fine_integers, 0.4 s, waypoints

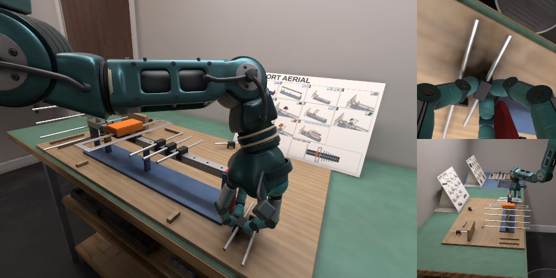R 348 -253 38, 1 17 -98, 5 98 17, 15, tips 0 -19 152, 11 6 151, -13 7 151. Base. Camera 65 -361 315, 77 51 -38, 56 -82 5
34773,-25343,3802,868,31184,2723,1457,0,-1902,15247,1114,643,15061,-1288,744,15140,0,0,0

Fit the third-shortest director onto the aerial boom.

34772,-25368,7741,868,31183,2725,0,0,-1082,14923,1119,346,14987,-984,141,14852,-15,0,-1
